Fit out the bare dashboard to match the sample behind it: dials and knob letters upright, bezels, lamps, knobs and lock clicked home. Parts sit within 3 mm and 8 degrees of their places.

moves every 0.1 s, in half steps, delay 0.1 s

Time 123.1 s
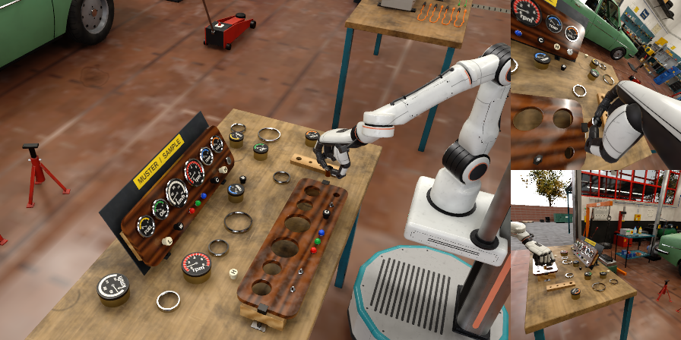C539 R572749561498600501448498585010t525544654i525587657m509564589r485561579l469559572e684655575

R522498454497534497500
R520504461497534497500t500508497i502491495
R515512468499528496500
R511528477499514496500
R509534488
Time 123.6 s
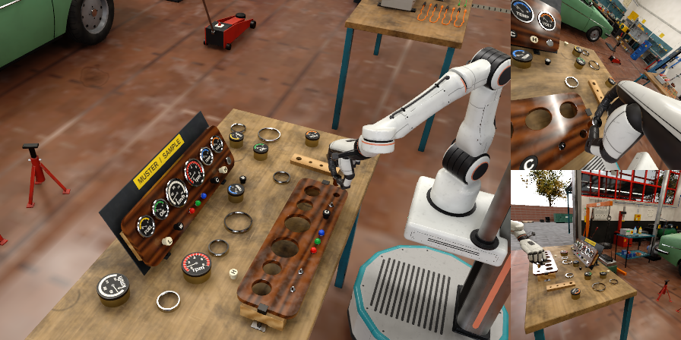C539 R577750550499600501475498597010t524544654i526587656m509564589r485561579l469559572e675656569

R505520497
R504504499
hold
R502498502498500500500
hold
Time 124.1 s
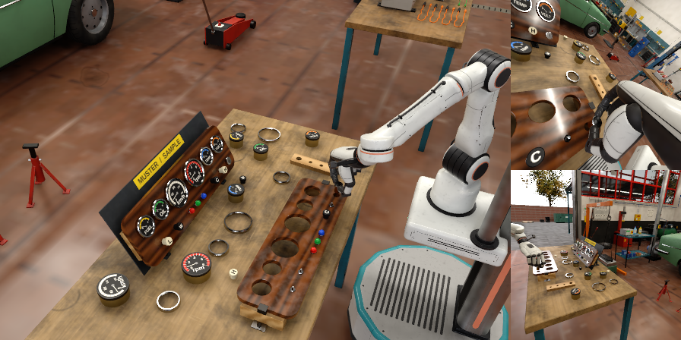C539 R578754549500600500475500597010t524544654i526587656m509564589r485561579l469559572e675657568

hold
hold
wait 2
R500508500
R500518498
R500522498
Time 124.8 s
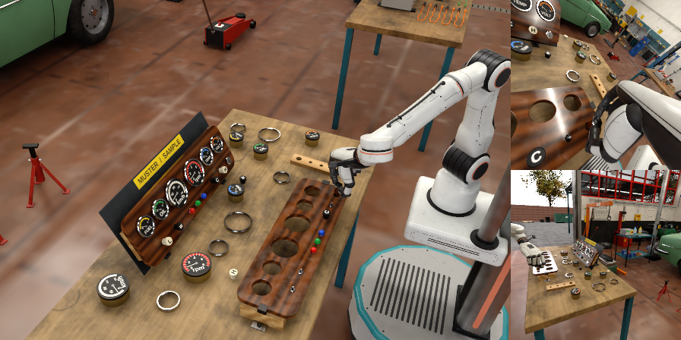C539 R578756548500600500475500597010t524544654i526587656m509564589r485561579l469559572e674657568

R502516500
R502508502
hold
hold
hold
R500508502
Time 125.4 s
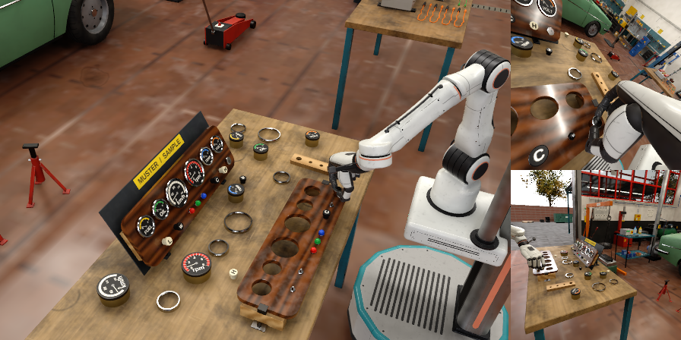C539 R578759548500600500475500597010t524544654i526587656m509564589r485561579l469559572e673657567

R500514502
R502512502
Rt502508498i501492497
hold
hold
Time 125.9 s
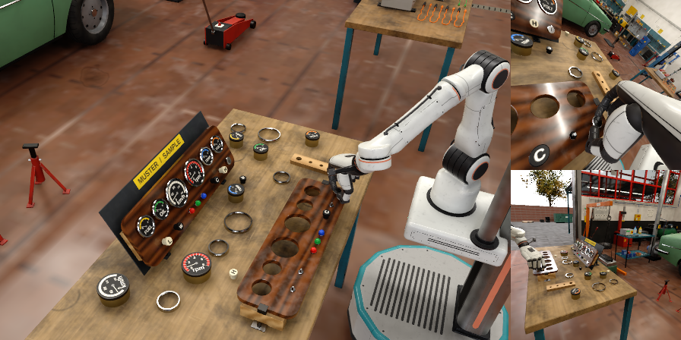C539 R578761548500600500475500597010t524543654i526587656m509564589r485561579l469559572e672657567

Rt501506498i501494498
Rt500502499i500498499
Rt500499500i500501500
Rt500499500
Rt500498500i500502500
Rt500498500i500502500
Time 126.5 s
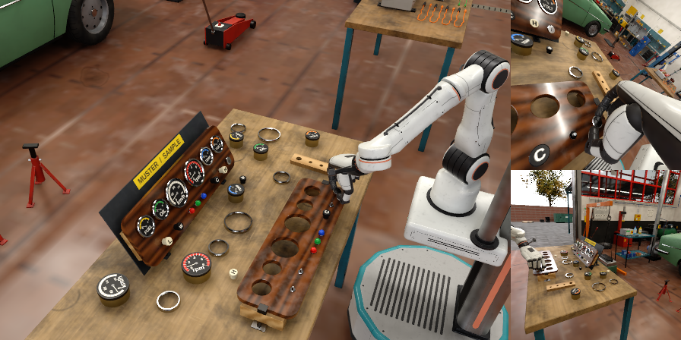C539 R578761548500600500475500597014t524541654i525589656m509564589r485561579l469559572e672657567

Rt499495501i499506500m500499503r500499502l500499502
Rt500496500m500499508
Rt500498500m500497511r500497508l501497507
Rm500499510r500498506l501499504
Rt500501500m500500508l501498508
Rr500500503l501499506
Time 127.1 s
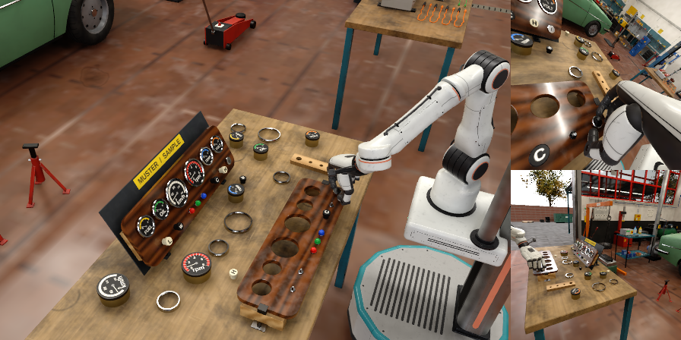C539 R578761548500600500475500597019t524538655i524595656m509561601r486558587l469557578e672657567

Rm500500503r500500503
Rr500500503
Rm500500501r500500503l501500501
Rt500503500i500498501r500499504
R500488502t500505500i500496501
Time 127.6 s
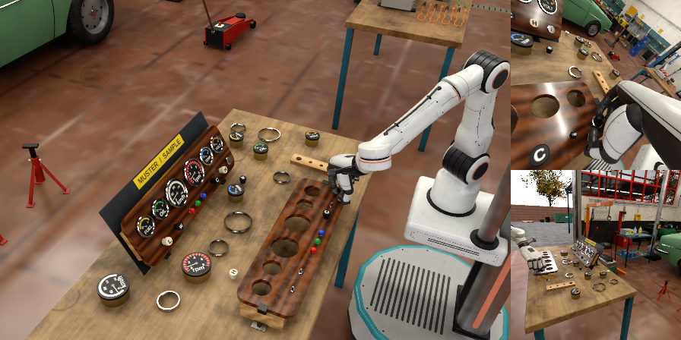C539 R578761548500600500475500597018t524539655i524595656m509562605r486557592l470555584e672657567

R500476502i500495500
R502472500i501495500
R504478499i501495500
R502488500t501502500i501495500
Rt500502500i500495500
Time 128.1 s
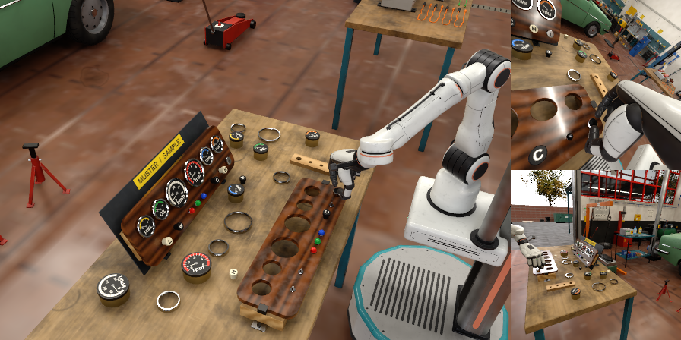C539 R578756548500600500475500597009t524544655i525587657m509562605r486557594l470555584e674657568

Rt500503500i500495500
Rt500504500i500495500
Rt500504500i500494500
R500500502t500504500i501494500
R500512502t500504500i501494500
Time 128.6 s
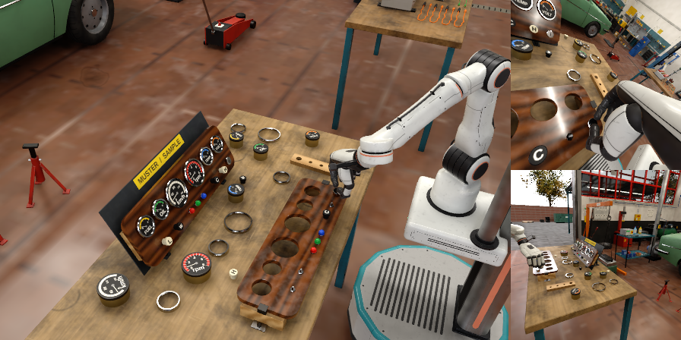C539 R578756548500600500475500597001t524549655i526580657m509562605r486557594l470555584e674657568

R502524502t500504500i501494500
R502530502t500504500
R504534501t500504500i500498501
R504530501
Rt501503501
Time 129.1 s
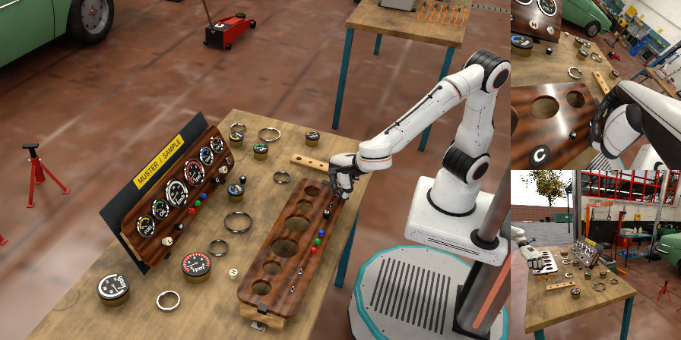C539 R578760548499600500475500597000t523554654i527573655m509562605r486557594l470555584e672657567

R502518502t501503501
hold
Rt501504501
hold
R503514503t501498501i498507502
R501494504t502491501i498514501
R496470509t502483502i497523501
R470456530498494502500t500482500i497523499
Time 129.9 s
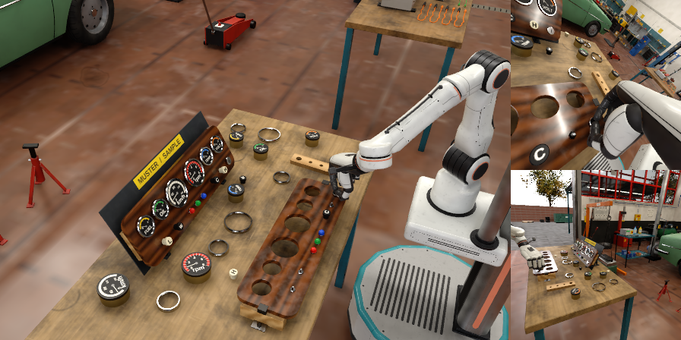C539 R577758548500600500475500597006t525547655i525588656m509562605r486557594l470555584e673657568

R442460552497490505500t499490500i499510500
R429478566497488507500t499497499i499500500
R424492569498488509500i500496501
R420496572496488511500
R420496570496488511500i500499500
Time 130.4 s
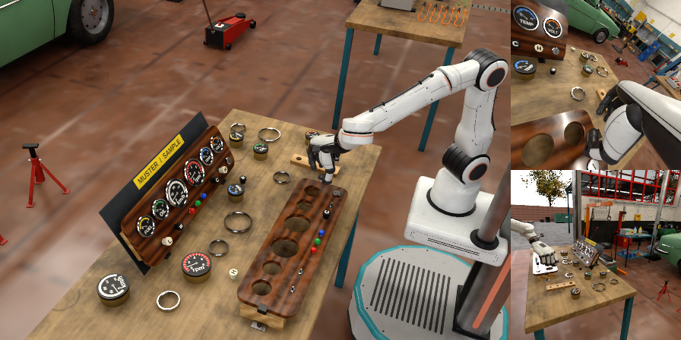C539 R557752565495600496465502593020t524537655i524596657m509562605r486557594l470555584e671657570

R420496572496486511500
R420496572496486511500
R420496574499488513500
R420496572499488513500
R422496569496488511500
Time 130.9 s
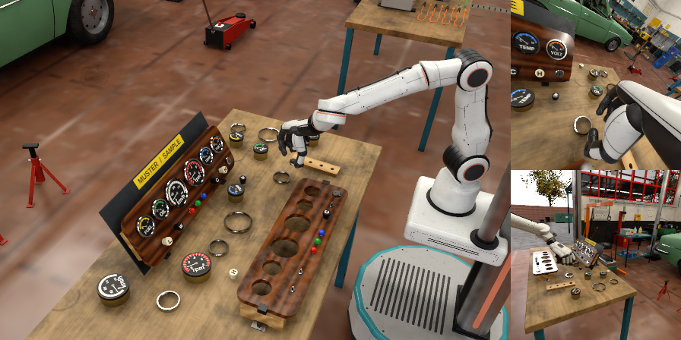C539 R534752583488599491453502588020t524538655i524596657m509562605r486557594l470555584e661659573

R420496572497488513500
R420500574497488513500
R420504572497488513500
R420508572496488511500
R420512572496488511500
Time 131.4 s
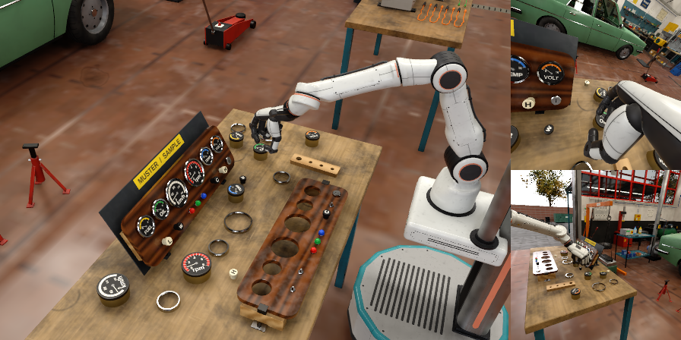C539 R511753602483597485442502581020t524538655i524596657m509562605r486557594l470555584e646666579

R420516572494488512500
R423520569494488512500
R422522571494488512500
R422526569494488512500
R423526569494488512500
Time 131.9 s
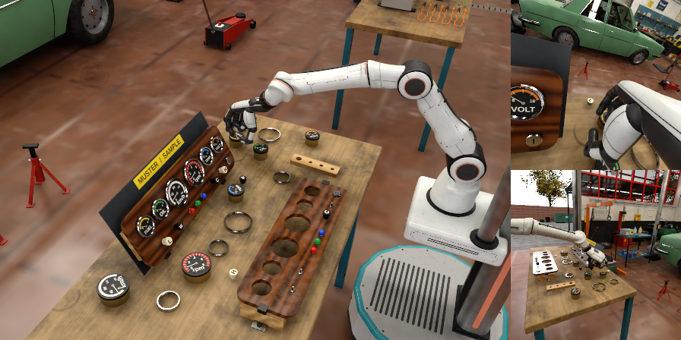C539 R489759620479595478432502573020t524538655i524596657m509562605r486557594l470555584e627680590

R425526566494490512500
R439520555496492511500
R458514538498494509500
R480504519
R493498506
